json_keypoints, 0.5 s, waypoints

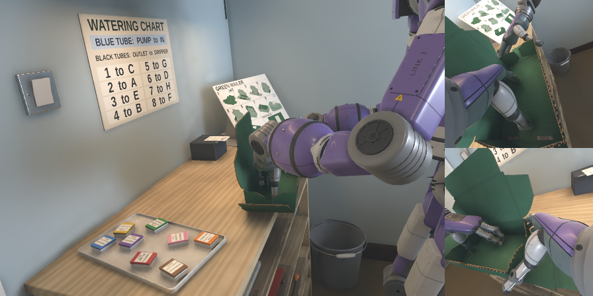R 401 -68 852, -8 82 -56, 99 10 0, 96, tips 14 -28 113, 21 125 111, 4 122 116, -13 119 114. L 397 67 835, 2 -2 -100, -40 92 -3, 96, tips 15 10 123, 23 -106 124, 7 -106 125, -10 -41 66. Base. Camera 173 869 1241, 39 -87 -30, -92 -37 -11
{"right": {"points": [410.3, -166.5, 919.5, 342.8, -73.7, 851.8, 458.2, -61.9, 852.2], "thumb": [13.8, -27.8, 113.5], "index": [21.2, 124.8, 110.5], "middle": [4.2, 121.9, 115.8], "ring": [-12.6, 118.8, 114.4]}, "left": {"points": [394.5, 69.5, 955.4, 373.6, 120.2, 833.9, 420.1, 14.0, 836.9], "thumb": [15.4, 9.6, 122.8], "index": [23.5, -105.8, 124.2], "middle": [6.6, -106.3, 125.4], "ring": [-10.1, -40.5, 66.1]}, "base": [0.0, 0.0, 0.000]}

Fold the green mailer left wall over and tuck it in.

{"right": {"points": [413.3, -167.0, 919.2, 345.5, -74.1, 851.8, 460.9, -62.2, 851.9], "thumb": [13.2, -16.8, 119.3], "index": [21.0, 116.6, 115.9], "middle": [4.0, 115.2, 118.7], "ring": [-12.6, 116.0, 116.2]}, "left": {"points": [394.3, 68.5, 947.7, 371.5, 121.3, 827.4, 418.1, 15.0, 827.9], "thumb": [16.0, 8.1, 123.3], "index": [23.4, -105.8, 124.2], "middle": [5.2, -109.0, 126.4], "ring": [-10.1, -40.5, 66.0]}, "base": [0.8, 0.6, -0.001]}
